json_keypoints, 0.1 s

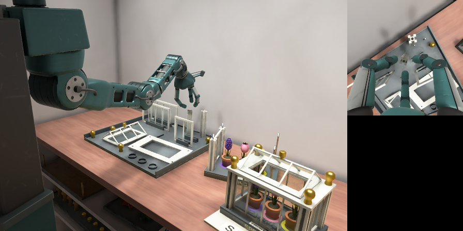R 788 -39 176, 27 -18 -95, -95 -23 -22, 40, tips 0 -28 152, 25 14 153, -25 14 152. Base. Camera -392 -540 573, 84 42 -34, 45 -89 2
{"arm": {"points": [755.8, -17.0, 289.8, 816.3, -31.8, 182.9, 759.7, -45.5, 169.5], "thumb": [0.0, -27.8, 152.1], "index": [24.6, 14.2, 152.6], "middle": [-24.6, 14.2, 152.3]}, "base": [0.0, 0.0, 0.000]}

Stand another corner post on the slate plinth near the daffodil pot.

{"arm": {"points": [757.6, -15.5, 288.1, 819.7, -31.5, 182.3, 762.9, -44.5, 168.0], "thumb": [0.0, -27.1, 152.1], "index": [24.7, 14.1, 152.6], "middle": [-24.9, 14.6, 152.3]}}
